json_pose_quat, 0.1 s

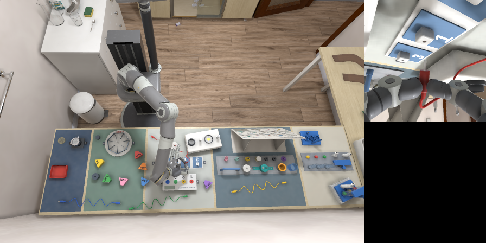R 589 341 867, -34 65 -68, -90 -44 3, 5, tips 0 -16 159, 30 123 158, 0 12 161, -30 124 157. Base. Camera 767 264 2279, -33 5 -94, 6 100 3
{"arm": {"position": [0.589, 0.341, 0.867], "rotation": [0.202, -0.775, 0.489, 0.347], "gripper": 0.005, "thumb": [0.000, -0.016, 0.159], "index": [0.030, 0.123, 0.158], "middle": [0.000, 0.012, 0.161], "ring": [-0.030, 0.124, 0.157]}, "base": [0.000, 0.000, 0.000]}

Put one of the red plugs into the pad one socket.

{"arm": {"gripper": 0.000, "thumb": [0.000, -0.007, 0.153], "index": [0.030, 0.126, 0.156], "middle": [0.000, -0.003, 0.151], "ring": [-0.030, 0.126, 0.156]}}
